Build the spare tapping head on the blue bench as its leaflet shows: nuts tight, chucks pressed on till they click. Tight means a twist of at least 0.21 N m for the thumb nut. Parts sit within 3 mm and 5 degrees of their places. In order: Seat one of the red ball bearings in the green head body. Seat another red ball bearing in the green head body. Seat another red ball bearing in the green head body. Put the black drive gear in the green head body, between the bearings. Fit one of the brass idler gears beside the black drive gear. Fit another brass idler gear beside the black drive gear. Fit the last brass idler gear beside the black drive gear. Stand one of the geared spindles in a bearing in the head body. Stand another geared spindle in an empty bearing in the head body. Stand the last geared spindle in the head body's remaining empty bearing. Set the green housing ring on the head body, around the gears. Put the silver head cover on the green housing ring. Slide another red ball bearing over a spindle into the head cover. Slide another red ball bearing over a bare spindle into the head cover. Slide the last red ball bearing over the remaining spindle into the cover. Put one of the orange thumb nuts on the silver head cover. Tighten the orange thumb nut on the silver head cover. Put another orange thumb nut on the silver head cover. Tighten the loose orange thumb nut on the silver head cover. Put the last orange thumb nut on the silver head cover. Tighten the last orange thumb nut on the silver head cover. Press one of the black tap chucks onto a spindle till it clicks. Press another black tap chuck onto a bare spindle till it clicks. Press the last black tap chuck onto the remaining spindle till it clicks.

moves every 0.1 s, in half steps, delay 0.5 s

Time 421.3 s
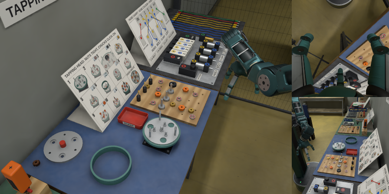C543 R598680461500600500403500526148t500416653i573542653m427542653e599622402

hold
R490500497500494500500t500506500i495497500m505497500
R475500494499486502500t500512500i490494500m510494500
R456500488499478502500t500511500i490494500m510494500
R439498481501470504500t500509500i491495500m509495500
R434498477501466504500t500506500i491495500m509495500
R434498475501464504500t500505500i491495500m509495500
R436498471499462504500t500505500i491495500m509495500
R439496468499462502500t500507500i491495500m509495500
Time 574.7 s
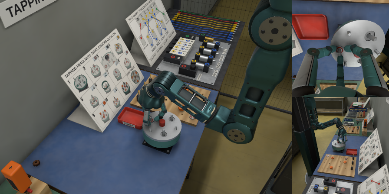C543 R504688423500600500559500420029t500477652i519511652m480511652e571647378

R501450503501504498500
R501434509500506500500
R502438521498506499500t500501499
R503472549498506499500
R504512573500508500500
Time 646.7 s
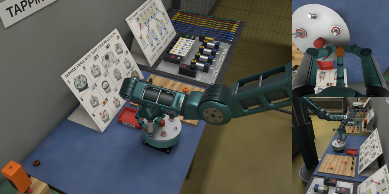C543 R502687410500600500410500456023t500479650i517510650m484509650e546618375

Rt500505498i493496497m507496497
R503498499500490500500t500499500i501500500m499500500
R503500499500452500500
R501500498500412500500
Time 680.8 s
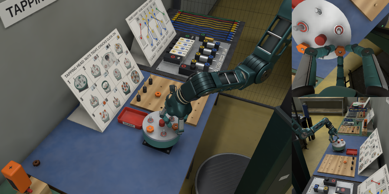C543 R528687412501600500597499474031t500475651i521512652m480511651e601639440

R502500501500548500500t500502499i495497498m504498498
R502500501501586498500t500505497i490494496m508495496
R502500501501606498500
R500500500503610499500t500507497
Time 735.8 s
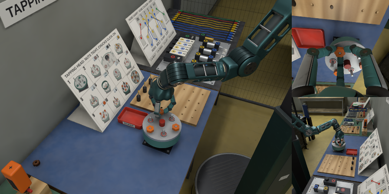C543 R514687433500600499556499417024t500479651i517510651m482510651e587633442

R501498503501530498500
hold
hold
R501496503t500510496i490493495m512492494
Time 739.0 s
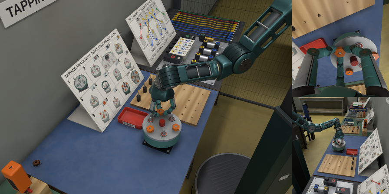C543 R514687433499600500515500401024t500479652i516509651m482510652e580627439

R503498503
R504498501500500500500
hold
hold
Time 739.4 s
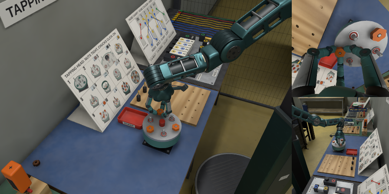C543 R514687433500600500458500409024t500479651i517510651m482510652e567613437

hold
R501498503500496500500t500510496i489493495m513491494
R501498503498488499500t500504499i495497498m505496498
R501498503498452499500t500499500i500500499m499500500
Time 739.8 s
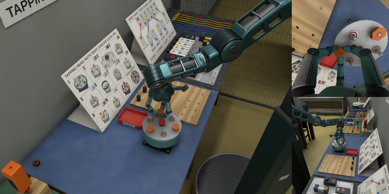C543 R514687433500600500456500410024t500479651i517510651m482510652e567613437

R501500503500412500500i501500500
R502500501499392502500t500499499i501501499m499501499
R502500501499390502500t500498500i501501500m498501500
R502500501499390502500t500497500i502501500m498501500
R500502500500390500500t500498500
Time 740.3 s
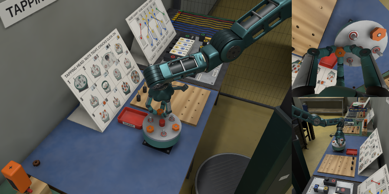C543 R514687433500600500459500409025t500479652i517510652m482510652e568613437

R500502500501390503500i502501500m498501500
R501500503499392502500t500499500i502501500
R503500503499392502500i502501500
R502500501499398502500t500501501i499499501m501499501
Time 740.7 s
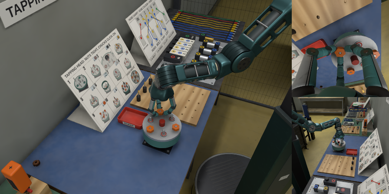C543 R514687433500600499529499404029t500477652i519511651m480512652e581627439

R500500500499438502500t500503501i497498501m503498501
R497500501500480500500t500504500m504498500
Rt500505500i496497500m505497500
R500502500500510500500t500502499i497499499m503498499
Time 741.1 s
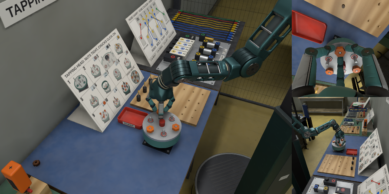C543 R514687433501600500590499456033t500475652i521512652m479512652e592636445

R502502501500548500500t500506498i492495496m509495496
R504502501500586500500t500510495i486492492m514492492
R500500500500604500500t500513494i485491492m516491491
R500498500501608498500i487492493
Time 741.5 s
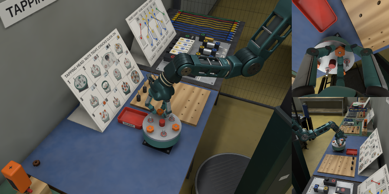C543 R514687433500600500600500502030t500476653i520511653m480511653e595638449

R500498500500610500500
R500498500502610501500
R500498500500610500500
R499498502501608498500
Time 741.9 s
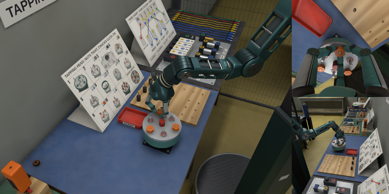C543 R514687433500600500595500469025t500478652i517510652m482510652e594637447

R499498502501608498500
R501498503501600498500
R503496503500564500500
R503496503500524500500
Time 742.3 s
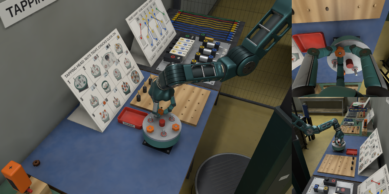C543 R514687433500600500543500410024t500479652i517510651m483510652e584630440

hold
hold
R504498501500500500500
hold
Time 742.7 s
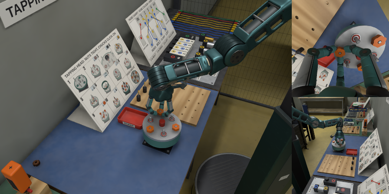C543 R514687433500600500467500406024t500479652i517510651m483510652e569615437

hold
hold
Rt500509496i489493494m513492493
R501498503498488499500t500504499i495497498m506496498
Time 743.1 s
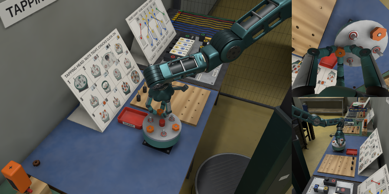C543 R514687433500600500457500410024t500479652i517510652m482510652e567613437

R501498503498450499500t500499500i501500500m499500500
R501498503499412502500t500499500
R502500501499394502500t500499500i501501500m498501500
R502500501500390500500t500498499i501501499
R502500501500388500500t500497499i502501499m498501499
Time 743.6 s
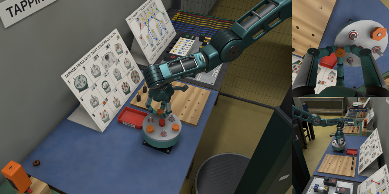C543 R514687433500600500456500410024t500479652i517510652m482510652e567613437

R500502500499388502500t500499500
R500502500499392502500
R502500501499392502500t500500501i502501501
R502500501499392502500t500499501i502501501m499501501
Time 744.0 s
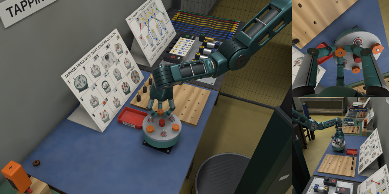C543 R514687433500600499509499400029t500477652i519511652m480511653e577624438

R500500500499398502500t500501500i500500501m500500501
R497500501499436502500t500505500i497498501m503498501
hold
R502502501498500499500t500502500i496497500m504497500
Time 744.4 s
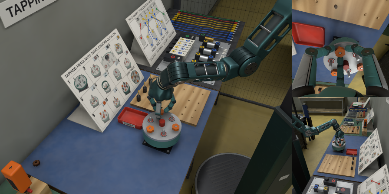C543 R514687433501600500579499439032t500476652i521512651m479512652e590634444

R502500501498512499500t500502499i497498498m503498498
R502500501500548500500t500507496i491495495m509495495
R502500501501586498500t500510496i489494494m511494494
R501500498501604498500t500510496m511493495
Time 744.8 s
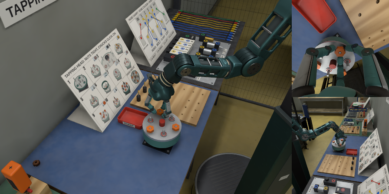C543 R514687433500600500600500501032t500477652i521512652m479512652e595638449

R501500498502608501500t500512495i490494495m512492494
R500498500502608501500t500513495i488493494m514491493
R500498500500610500500i488492494m514491493
R500498500500610500500m515491493
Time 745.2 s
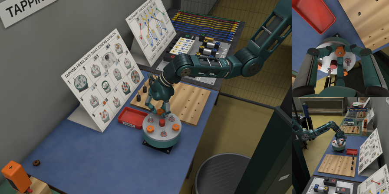C543 R514687433500600500599500487026t500478652i518510652m481511652e595638448

R500498500500608500500t500512494m515490492
R500498500501608498500m514490492
R499498502501600498500
R501498503501564498500m514490492
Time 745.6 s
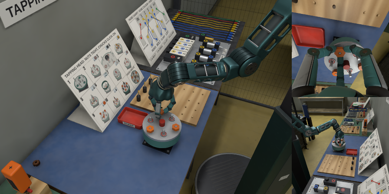C543 R514687433500600500561500421025t500479652i517510651m482511652e587632442

Ri487492494m514490493
R501498503500504500500t500512495i487492493m514490492
Ri487492493m514490492
Ri487492493m514490492
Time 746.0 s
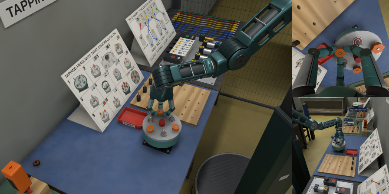C543 R514687433500600500484500401024t500479652i517510651m482510652e573620437

Rt500509496i490494495m511492494
R501498503500498500500t500503499i497498499m504497499
R501498503500488500500t500499500i501500500m499500500
R502500501499452502500t500499500
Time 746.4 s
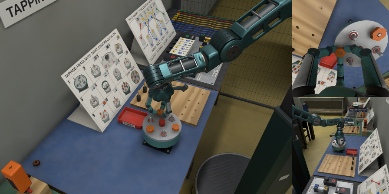C543 R514687433500600500457500410024t500480652i517510652m482510652e567612437

R500500500499412502500t500498499i501501499m499501499
R502500501500392500500t500498499i501501499m498501499
R502500501500390500500t500498500i502501500m498501500
R502502501499390502500
R500502500499390502500i502501500
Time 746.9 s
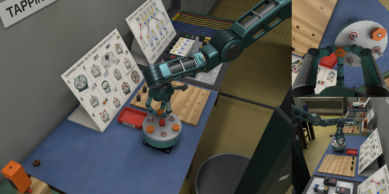C543 R514687433501600500459500409027t500479652i519511652m481511652e567613437

R501500503499390502500t500499500i502501500m499501500
R501500503499392502500t500498501i502501501
R502500501499392502500m499501501
R500500500499398502500t500502501i499499501m501499501
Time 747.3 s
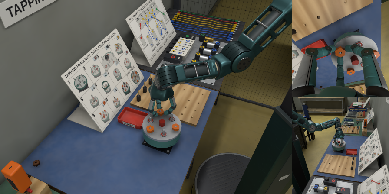C543 R514687433501600500529499404031t500476651i520512651m479512652e580627439

R499500502499438502500t500505500i496498500m503498501
Rt500506500i495497500m504497500
Rt500505500i495497500m505497500
R502502501500510500500t500503498i497498498m504498498
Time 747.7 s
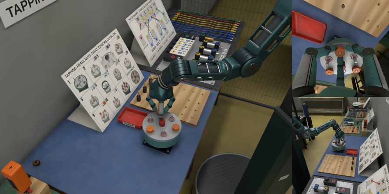C543 R514687433501600500590499456034t500475652i522513652m478512652e592636445

R502502501501546498500t500508496i491495495m509495495
R502502501501586498500t500512494i487492492m514492492
R500500500500606500500t500513494m514492492
R500498500502608501500
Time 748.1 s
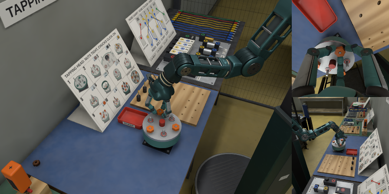C543 R514687433500600500600500502029t500478653i520511653m480511653e595638449

R500498500503608499500
R500498500500608500500i488493494m514492493
R500498500500608500500
R500498500500608500500
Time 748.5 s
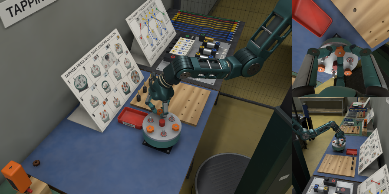C543 R514687433500600499595499469024t500479652i517510651m482510652e593637447

R500498500501608498500
R501498503501602498500
R501496503501564498500
R503496503500522500500
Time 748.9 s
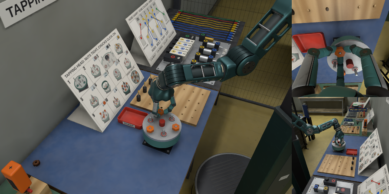C543 R514687433500600499543500410024t500479652i517510651m482510652e584630440

R503498503500504500500
hold
hold
R502498501500500500500
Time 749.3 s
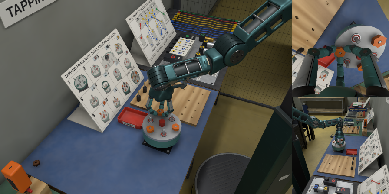C543 R514687433500600500466500406024t500479652i517510651m482510652e569615437

hold
hold
hold
R502498501500500500500
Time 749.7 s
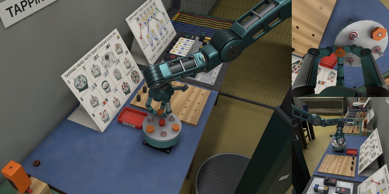C543 R514687433500600500457500410024t500480652i517510651m482510652e567612437

Ri487492493m514491492
hold
hold
Rt500511495i488492494m513491493
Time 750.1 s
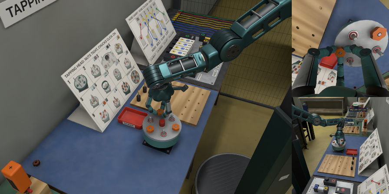C543 R514687433500600500456500410024t500480652i517510651m482510652e567612437

R502498501500496500500t500505498i494496497m507496497
R501498503499486502500t500499500i500500501m500500501
R502498501497450501500i501500500m499500500
R502500501500412500500t500499500i501501500m499501500
R502500501500394500500t500498500i501501499m498501499
R502500501499390502500i502501499m498501499
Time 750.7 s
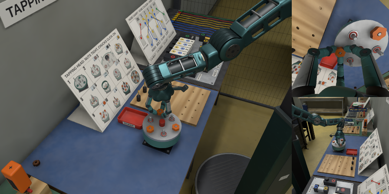C543 R514687433500600500456501410024t500480652i517510651m482510652e566611437

R502500501499390502500t500498499
R502502501502392501500t500498500i502501500
R499502502502392501500
R500500500499392502500i502501501m499501501
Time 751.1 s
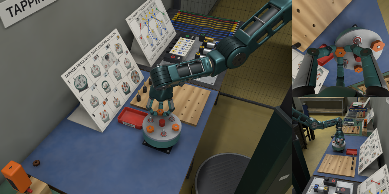C543 R514687433501600500499500400029t500477652i519511652m480512653e573620437

R502500501497392501500
R502502501500398500500t500502500i499500501m500500501
R499500502499436502500t500508500i494497500m506497500
Rt500509500i492495500m504498500
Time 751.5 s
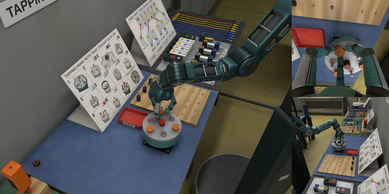C543 R514687433501600500572500431033t500475652i521512651m479512652e587632442

R501502503500500500500t500499500i496498500m504497500
R502502501t500504498i495497498m505497498
R502502501500504500500t500514494i484491491m517490491
Rt500524489i474485483m526485483
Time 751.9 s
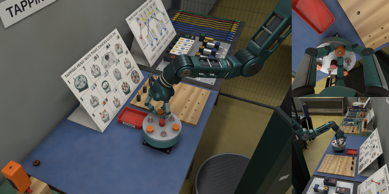C543 R514687433500600501600500499033t500476652i522512652m478512652e595638448

Rt500526487i471483480m529483480
R502500501501502498500i472484480
hold
Rt500524487
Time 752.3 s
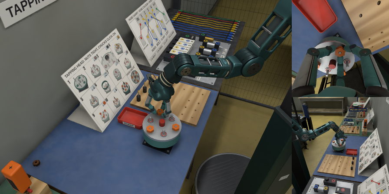C543 R514687433500600500600500501026t500478652i518510653m482510653e595638449

R502500501500508500500
R502500501500544500500
R503500499500584500500
R503500499500604500500
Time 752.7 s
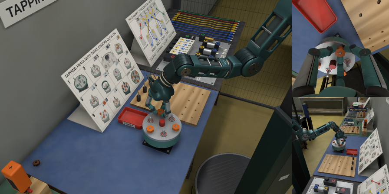C543 R514687433500600500600500500023t500480652i517510652m483510652e595638449

R502500501500608500500
R502500501501608498500
R502500501501610498500
R500498500501610498500
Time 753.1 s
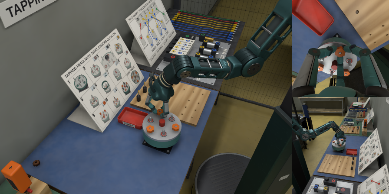C543 R514687433500600500598500478023t500480652i516510652m483510652e595638448

R500498500501608498500
R500498500500606500500
R502498501500600500500
R501498503501564498500
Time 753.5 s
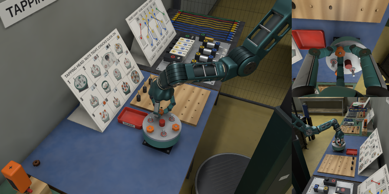C543 R514687433500600499552499415023t500480652i516509652m483510652e587632442

R501498503501524498500
hold
hold
R502498501500498500500t500518491i479487487m522486487
